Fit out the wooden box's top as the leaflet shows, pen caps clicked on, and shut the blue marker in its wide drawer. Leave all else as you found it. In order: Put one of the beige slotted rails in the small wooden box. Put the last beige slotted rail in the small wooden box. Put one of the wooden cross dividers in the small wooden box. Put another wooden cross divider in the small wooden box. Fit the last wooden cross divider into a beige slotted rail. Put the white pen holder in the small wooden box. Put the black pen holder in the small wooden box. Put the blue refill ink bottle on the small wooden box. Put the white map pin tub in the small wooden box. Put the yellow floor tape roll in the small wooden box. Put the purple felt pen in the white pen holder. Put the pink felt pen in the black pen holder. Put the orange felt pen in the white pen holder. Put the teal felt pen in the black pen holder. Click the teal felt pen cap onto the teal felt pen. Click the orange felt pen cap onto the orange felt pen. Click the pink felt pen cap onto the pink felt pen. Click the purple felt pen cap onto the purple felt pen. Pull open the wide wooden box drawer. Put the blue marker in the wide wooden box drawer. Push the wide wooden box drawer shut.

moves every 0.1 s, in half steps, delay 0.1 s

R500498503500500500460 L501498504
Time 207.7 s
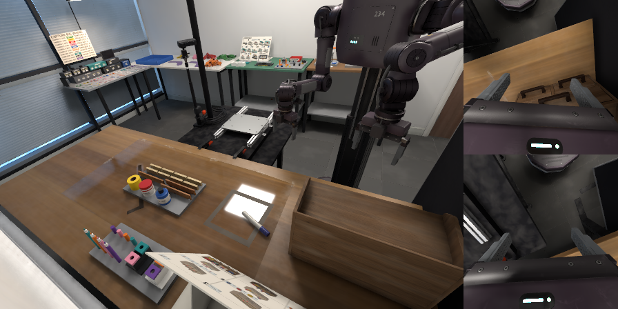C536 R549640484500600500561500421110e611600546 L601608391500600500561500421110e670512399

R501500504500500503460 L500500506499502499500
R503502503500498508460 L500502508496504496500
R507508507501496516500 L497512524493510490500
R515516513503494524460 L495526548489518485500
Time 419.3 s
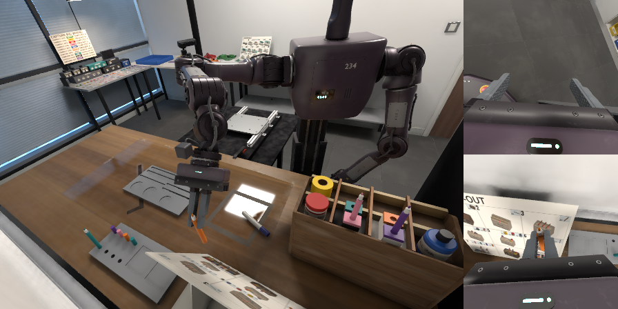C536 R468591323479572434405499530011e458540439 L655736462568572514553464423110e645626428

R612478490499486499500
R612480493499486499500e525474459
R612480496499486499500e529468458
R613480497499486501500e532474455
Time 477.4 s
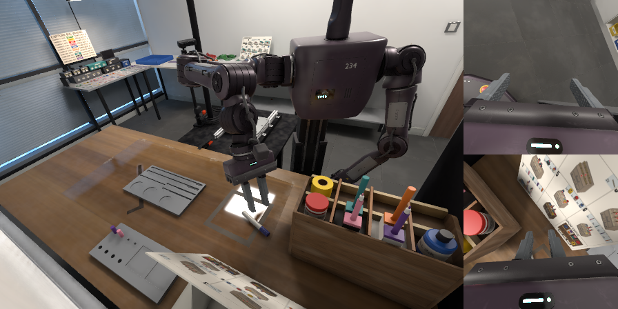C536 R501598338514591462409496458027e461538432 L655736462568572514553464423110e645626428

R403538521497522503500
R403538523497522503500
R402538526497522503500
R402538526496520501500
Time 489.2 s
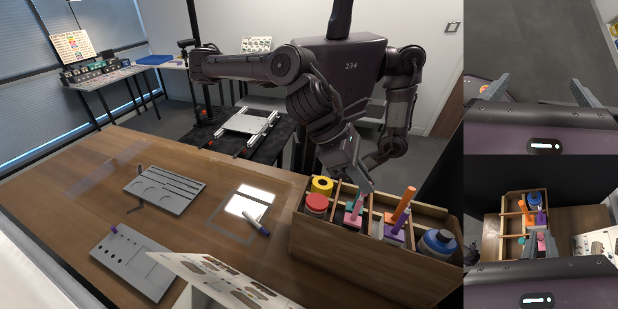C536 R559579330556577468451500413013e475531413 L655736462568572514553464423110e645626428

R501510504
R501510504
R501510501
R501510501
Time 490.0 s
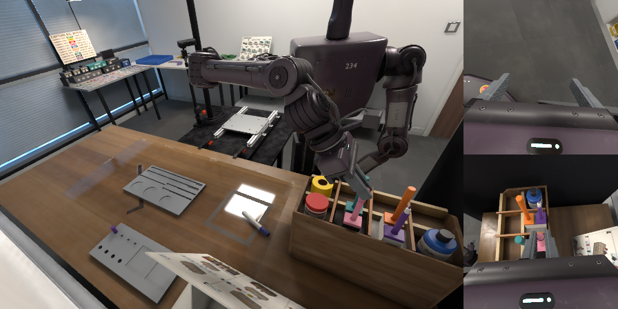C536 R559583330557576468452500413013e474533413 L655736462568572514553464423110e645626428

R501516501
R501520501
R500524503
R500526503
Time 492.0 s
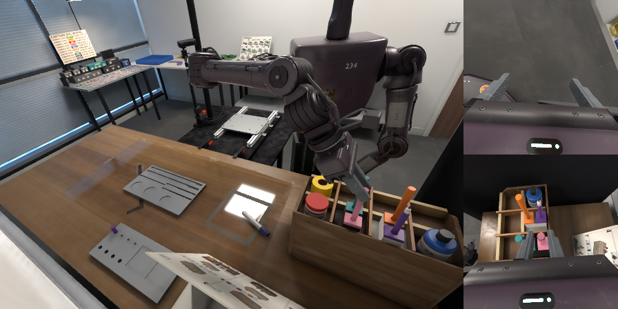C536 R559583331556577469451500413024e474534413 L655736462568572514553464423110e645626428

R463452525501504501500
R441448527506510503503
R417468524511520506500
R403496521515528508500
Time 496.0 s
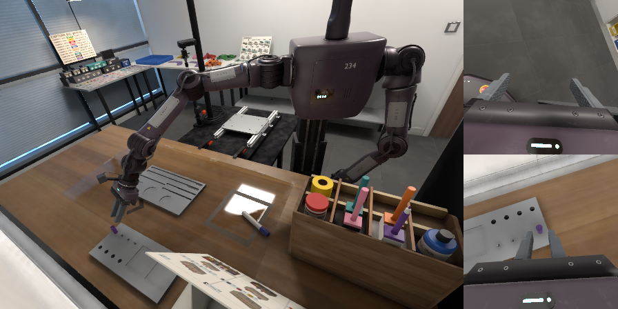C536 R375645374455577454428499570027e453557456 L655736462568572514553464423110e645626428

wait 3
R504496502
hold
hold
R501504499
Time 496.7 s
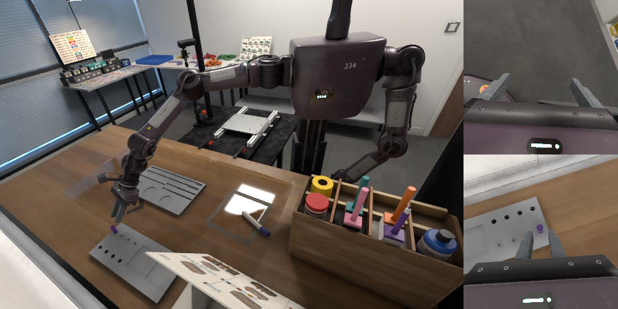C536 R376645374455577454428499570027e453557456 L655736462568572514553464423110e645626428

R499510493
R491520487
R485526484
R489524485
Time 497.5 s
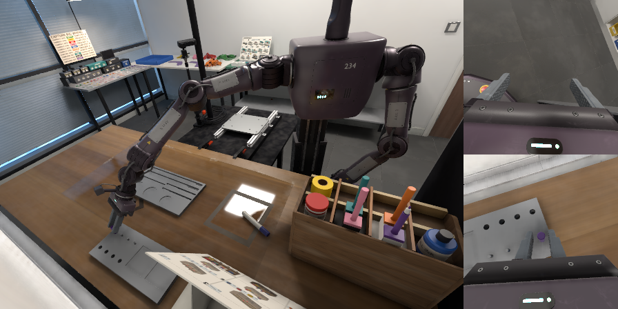C536 R372653369455577454428499570027e456563443 L655736462568572514553464423110e645626428

hold
hold
R504496502499500501473
hold
R503496503500500500500
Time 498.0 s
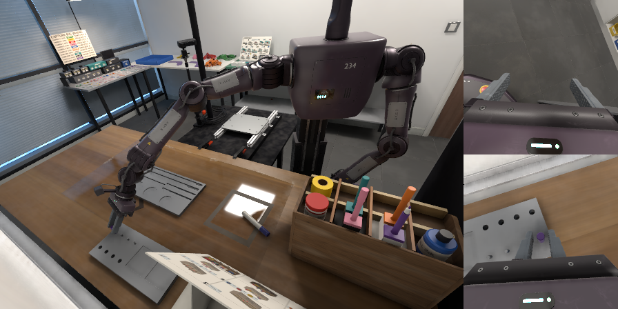C536 R371653369455576454428500570027e456563443 L655736462568572514553464423110e645626428

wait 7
R503496503
hold
hold
R503482503
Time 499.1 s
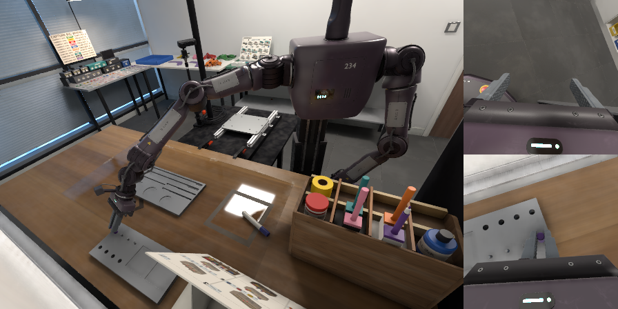C536 R371653369455577454428500570013e456563443 L655736462568572514553464423110e645626428

R504464502
R513440499503494497500
R527424494509486498500
R555424483511480498500
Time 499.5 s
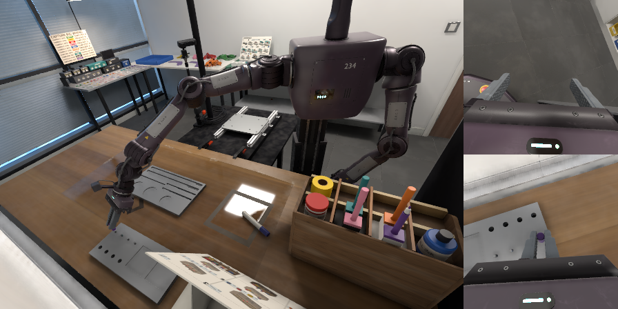C536 R372646369456577454427499568013e455559446 L655736462568572514553464423110e645626428

R581434470513476496500
R595446465513474496500
R602456464513474496500
R604460466510476496500
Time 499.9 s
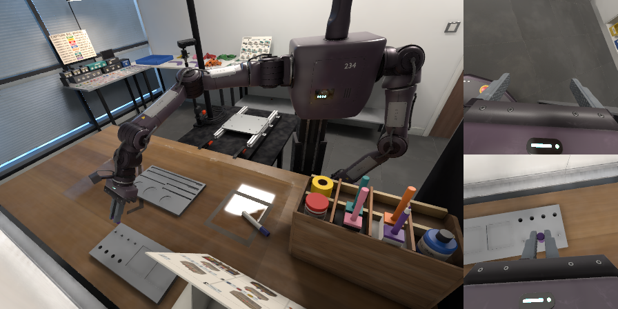C536 R387632363465582454416495555013e454554454 L655736462568572514553464423110e645626428

R604462466510476496500
R605462467510476496500
R607462466509476495500
R606462469507476496500
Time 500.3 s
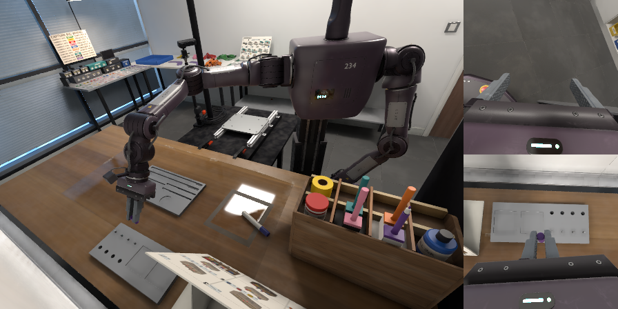C536 R410624355475586455408493538013e454552455 L655736462568572514553464423110e645626428

R606464471507474496500
R608462473506474495500
R606460474506476495500
R606460474504474496500e507474469
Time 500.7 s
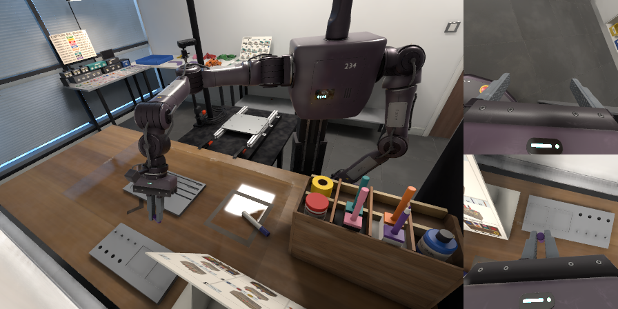C536 R433616348487589456402495519013e454550452 L655736462568572514553464423110e645626428

R606460474504474496500e507474469
R604456478504474496500e509478468
R604458481503474494500
R604454481502474496500
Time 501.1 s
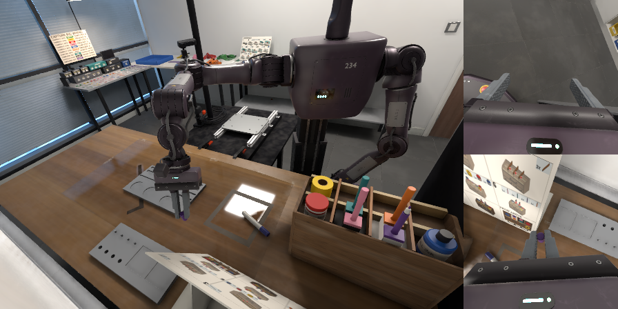C536 R456607343498591458400497500013e455545446 L655736462568572514553464423110e645626428

R606454483502474496500
R607452484500472494500
R606452486500472494500
R604452487497472494500
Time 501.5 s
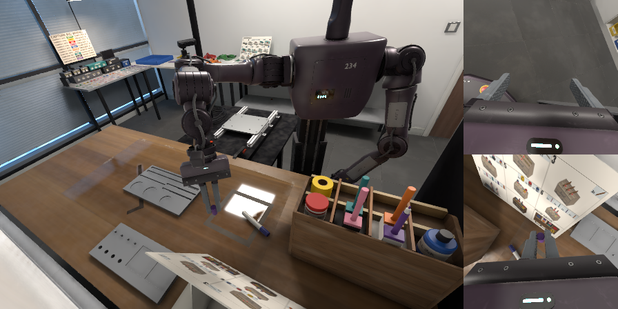C536 R478597338509591460402501479013e458541438 L655736462568572514553464423110e645626428

R604450490497472494500e520472466
R604448493497472494500e521468467
R604446493495472494500
R605448494495470494500
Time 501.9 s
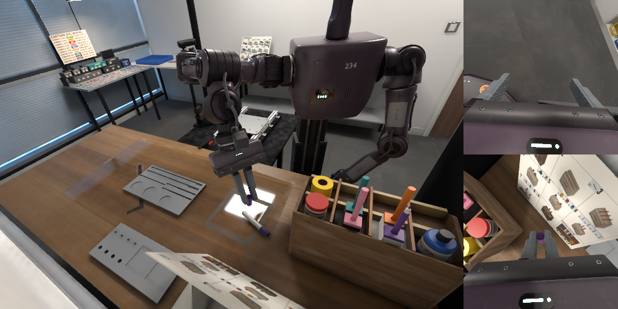C536 R501587335521590462409504459013e462535431 L655736462568572514553464423110e645626428

R605450494495470494500
R606450495493470493500
R608452497490470492500
R608456497490470492500e530482468
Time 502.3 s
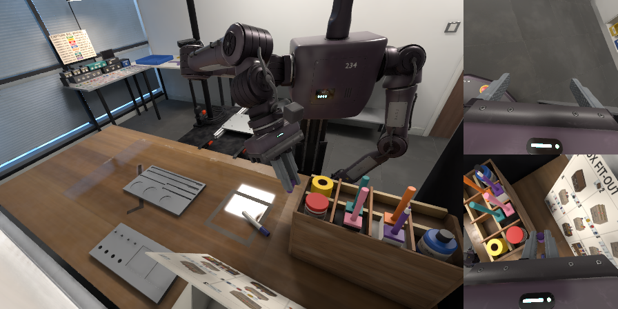C536 R524576334534587464421506439013e468530424 L655736462568572514553464423110e645626428

R609464496489468491500e533482468
R611476491488470492500
R610492484488472492500
R599514478488476492500
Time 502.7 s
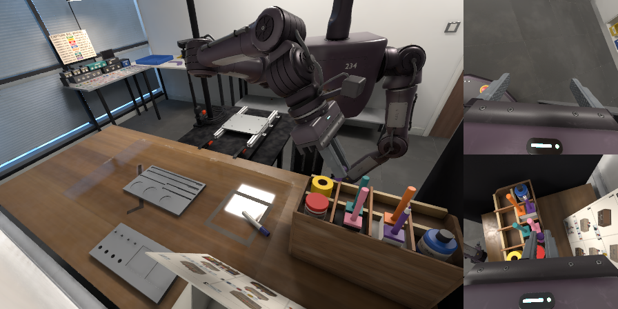C536 R548568332547582467438504422013e475527416 L655736462568572514553464423110e645626428

R582530477489482494500
R556528482493488495500
R532518490494494497500
R511510498
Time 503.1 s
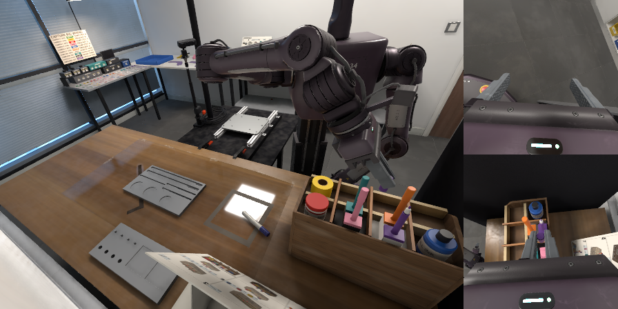C536 R566573327555577469450501413013e482529408 L655736462568572514553464423110e645626428

hold
hold
hold
R501498501
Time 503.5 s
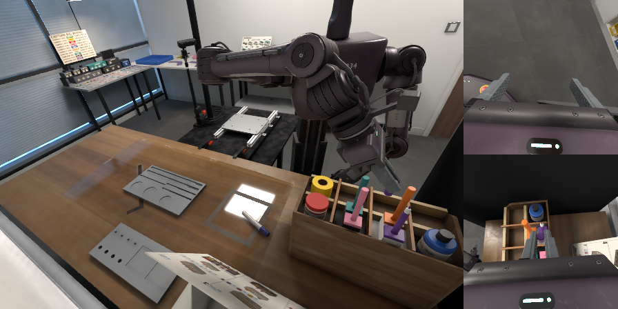C536 R568574326556577468451500413013e482530407 L655736462568572514553464423110e645626428

hold
hold
R500500503
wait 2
R501498501
hold
R504498502
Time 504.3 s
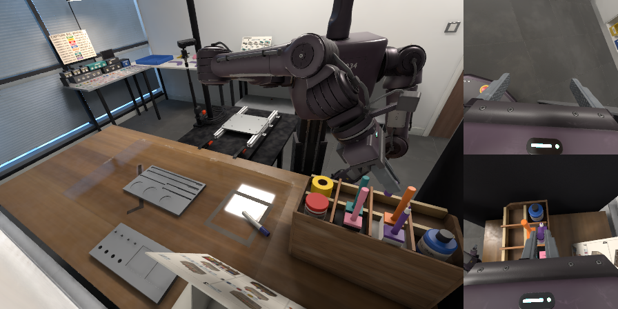C536 R568575326556577468451500413013e482530407 L655736462568572514553464423110e645626428

R507500499
R513500496
R519502491
R523504490
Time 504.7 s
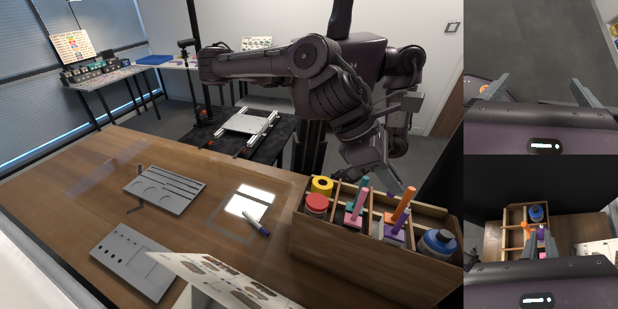C536 R569575325556577468451500413013e483530406 L655736462568572514553464423110e645626428

R523504490
R523504490
R523506490
R517506492
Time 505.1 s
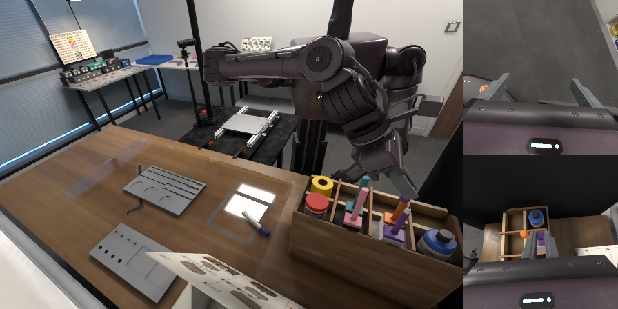C536 R574576322556577468451500413013e487530403 L655736462568572514553464423110e645626428

R510504496
R506502500
hold
hold
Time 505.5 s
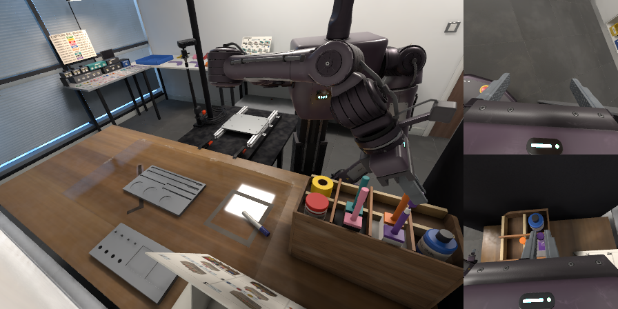C536 R577577321556577468451500413013e490531401 L655736462568572514553464423110e645626428

hold
hold
R500500503
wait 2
R498498504
hold
R500498503
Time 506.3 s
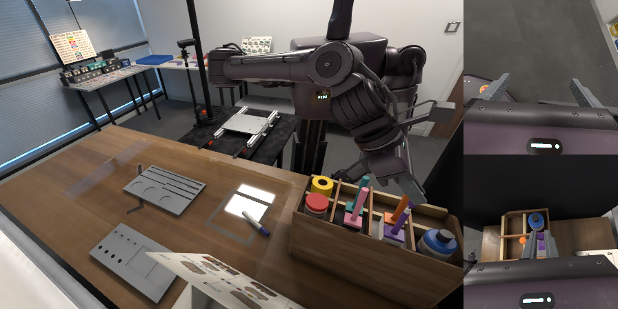C536 R576577321556577468451500413013e489531401 L655736462568572514553464423110e645626428

hold
R501502501
R501504501
R501508501
R500510503
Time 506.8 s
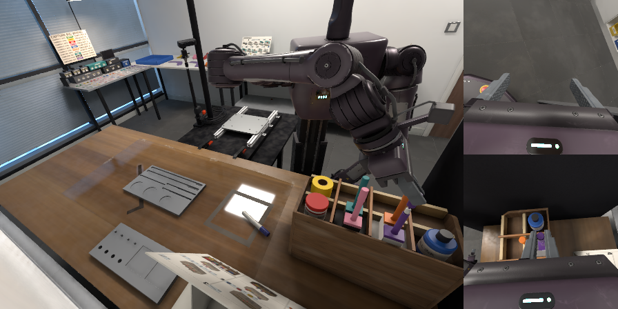C536 R576578321556577468451500413013e489531401 L655736462568572514553464423110e645626428

R501510504
R500510503
R500510503
R500510503
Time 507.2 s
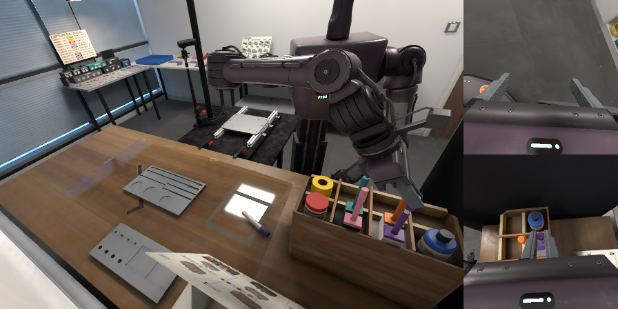C536 R576580321556577468451500413013e489532401 L655736462568572514553464423110e645626428

R500508503
R501508504
R503508503
R501508501
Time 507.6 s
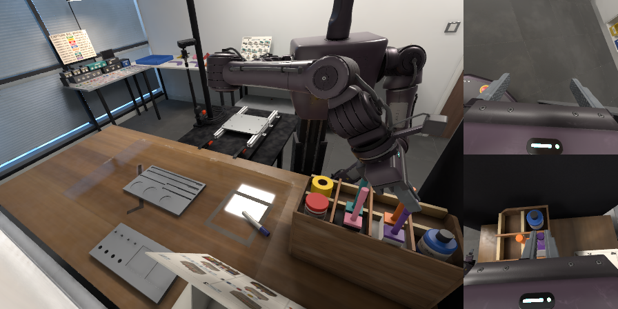C536 R576583321556577468451500413013e489533401 L655736462568572514553464423110e645626428

R500512503
R500516503
R500520503
R500524503504500502500
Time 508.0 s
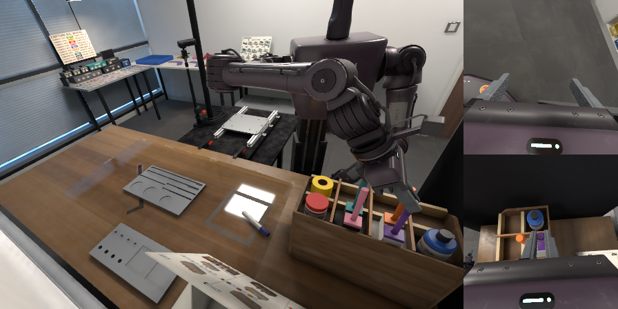C536 R577583321557576467451499413013e488534401 L655736462568572514553464423110e645626428

R500528503
R500530503
R500500500501500501500
R501500501
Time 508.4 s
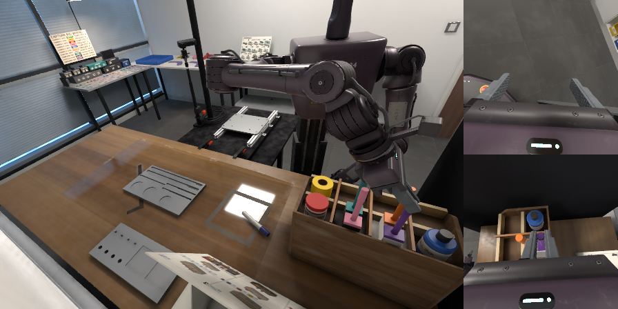C536 R576583321557575467451499413013e488535401 L655736463568572514553464423110e645626428

hold
hold
R501502504500500500500
hold
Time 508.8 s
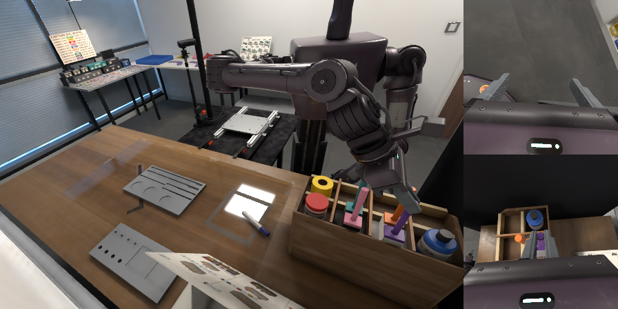C536 R576583320557576468451500413013e488534401 L655736462568572514553464423110e645626428

R501502504501500501511
hold
hold
hold
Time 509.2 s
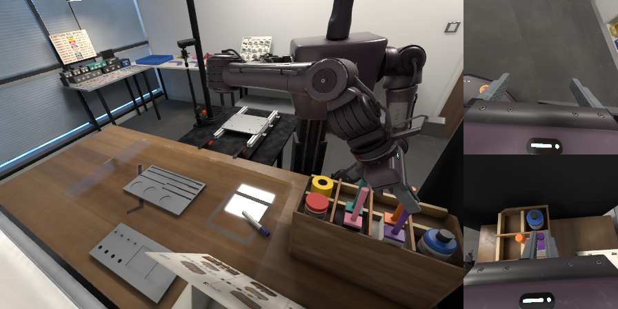C536 R576583321556576468451499413013e488534401 L655736462568572514553464423110e645626428

hold
hold
R500494503
R495490507
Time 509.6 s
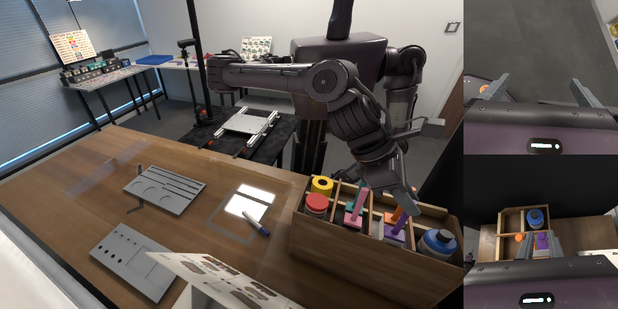C536 R576584321556577468451500413024e488534401 L655736462568572514553464423110e645626428

R490482509
R481472515
R475466517500500500497
R480472513
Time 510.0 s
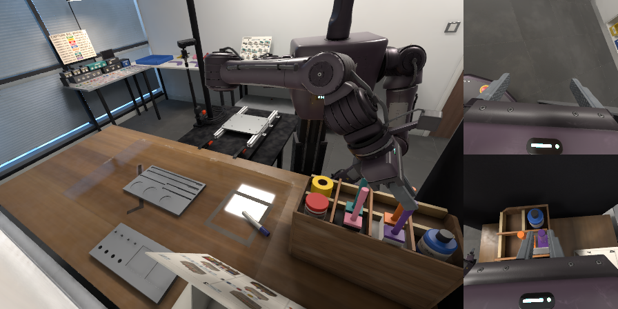C536 R574580322556576468451500413024e487533403 L655736462568572514553464423110e645626428

R487482509
hold
R501496501
hold
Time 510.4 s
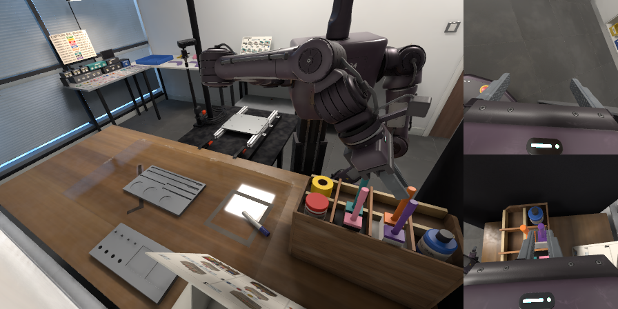C536 R571576324556576468451500413021e484531405 L655736462568572514553464423110e645626428

hold
hold
hold
B499501500
B493505500
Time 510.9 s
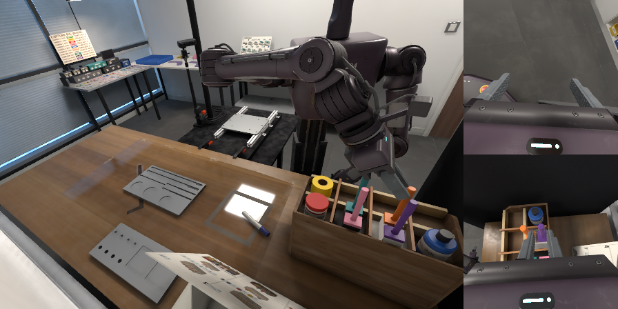C536 R571576324556576468451500413021e484531405 L655736462568572514553464423110e645626428

B482513500
B471521500
B462528500
B456533500
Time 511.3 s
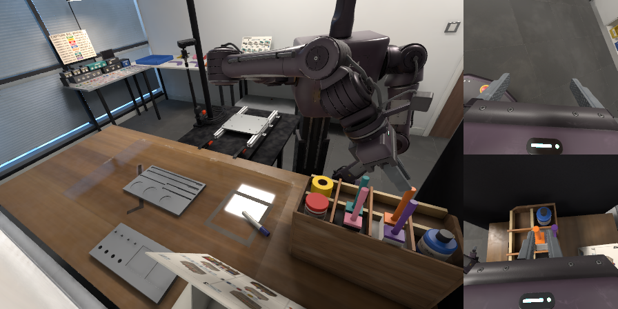C536 R577576332556576468451500413021e490531411 L662736470568572514553464423110e651626435

B452535499
B451535499
B453534500
B458531500
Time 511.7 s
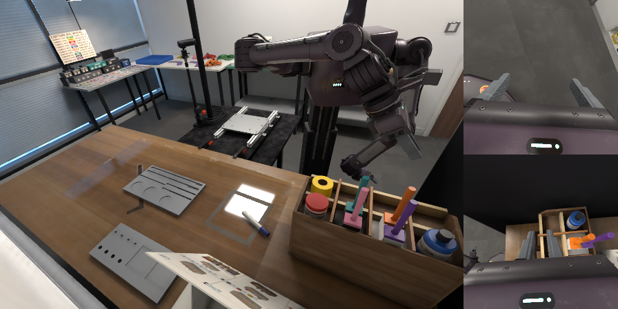C536 R596576353556577468451500413021e507531431 L680736491568572513553464423110e668626454

B465525500
B474519500
B485511500
hold
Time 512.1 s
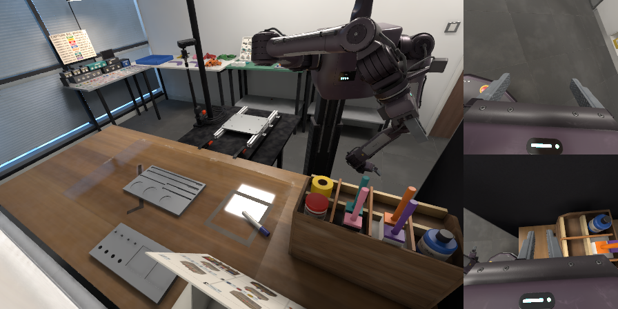C536 R608575366556577468451499413021e521531445 L692736504568572513553464423110e681626468

hold
hold
hold
hold
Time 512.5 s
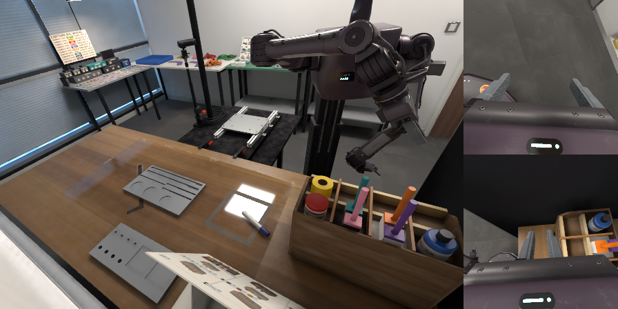C536 R607577364556576468450500413021e522531446 L691736503568572514553464423110e682626469

hold
hold
hold
hold
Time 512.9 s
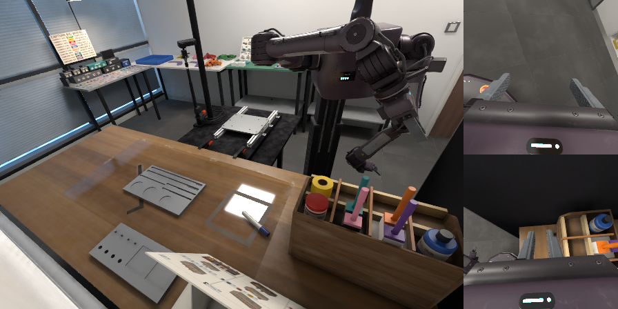C536 R608576366556576468451500413021e521531446 L692736504568572513553464423110e682626469

hold
R506490503498500504500
R516484499495502510500
R534502490493504517500
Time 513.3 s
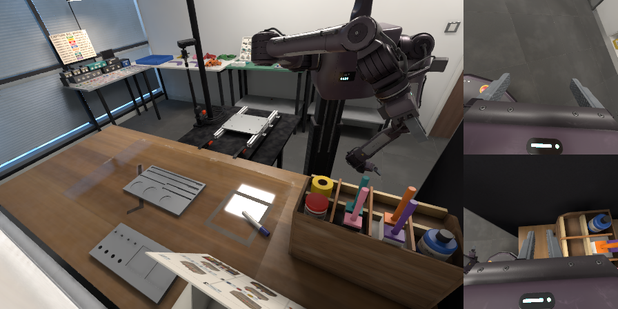C536 R608575365554577467450498413021e522531446 L692736504568572514553464423110e682626469

R553532484492506526500
R555562483488508532500
R542584489487508533500
R513596502487508533500
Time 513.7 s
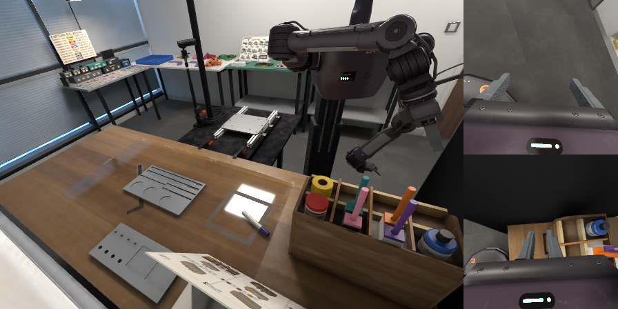C536 R618584361536584459449482416021e535527440 L692736504568572514553464423110e682626469

R482596513487508533500
R454590523488506532500
R433582528488506532500
R421572531489506529500
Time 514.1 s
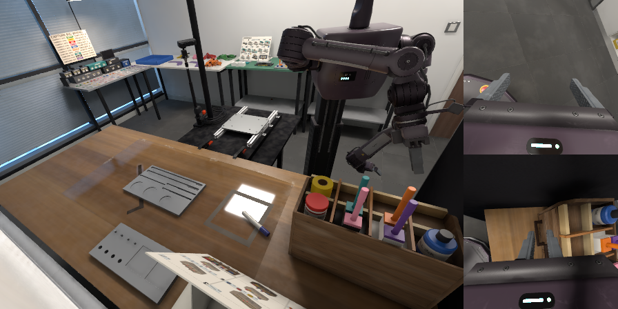C536 R613605364512586450452461421021e542529436 L692736504568572513553464423110e682626469

R415562531490506525500e478506506
R414552527493506522500e477504507
R422544522493504519500e481506506
R447532513495504515500e493506501
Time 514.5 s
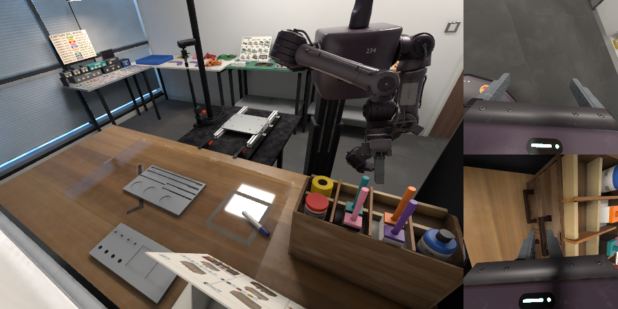C536 R595618370494583444457447427021e538531437 L692736504568572513553464423110e682626469

R470520503497502511500e506508495
R489510499498502507500e504506496
R497502503
R500498503
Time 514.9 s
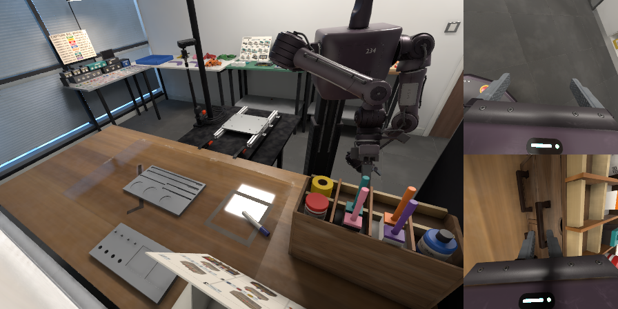C536 R589623370487581442460443429021e537532437 L692736504568572514553464423110e682626469

hold
R501500501
R501506499
R500516492
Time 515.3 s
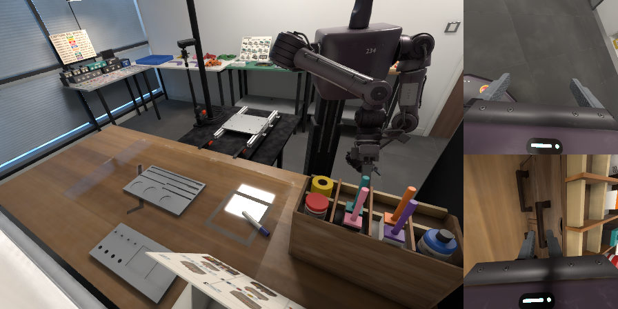C536 R589623370487581442460443429021e537532437 L692736504568572513553464423110e682626469

R498526483
R494534476
R494532478
R497524484
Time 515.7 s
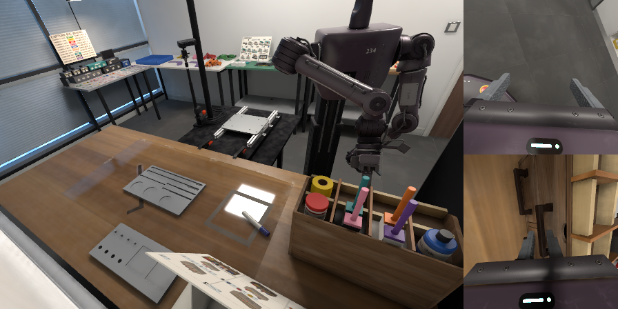C536 R588630366487581443460443429021e539536435 L692736504568572514553464423110e682626469

R498514491
R499506496
R500502500
hold
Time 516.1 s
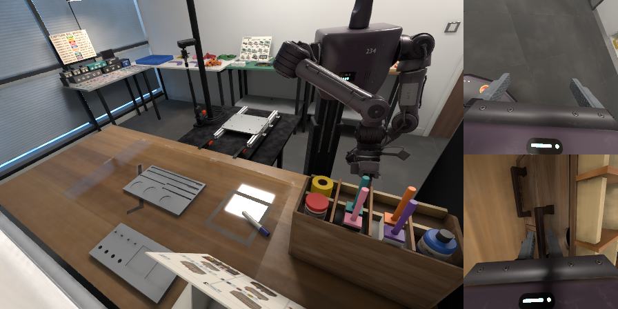C536 R588633363487581442460443429021e540538434 L692736504568572513553464423110e682626469

hold
R499500501500500500479
hold
R500498503
hold
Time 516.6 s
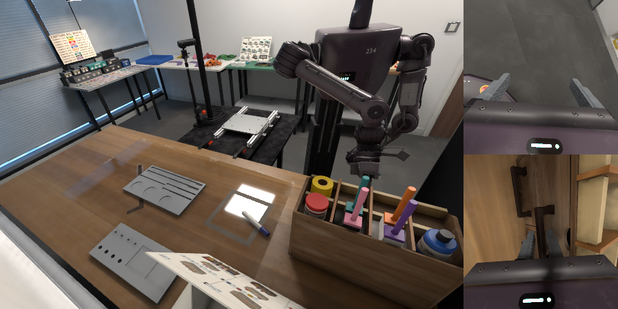C536 R587633363487581443460443429021e540538434 L692736504568572514553464423110e682626469

hold
hold
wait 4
R504498507
R509498516
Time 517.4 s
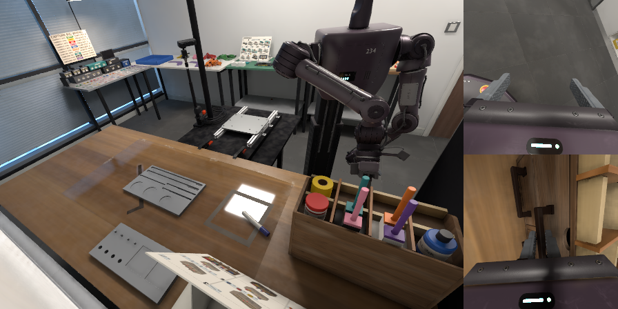C536 R587633363487581443459443429016e540538434 L692736504568572514553464423110e682626469

R517498531
R523498544
R530498554
R532498560
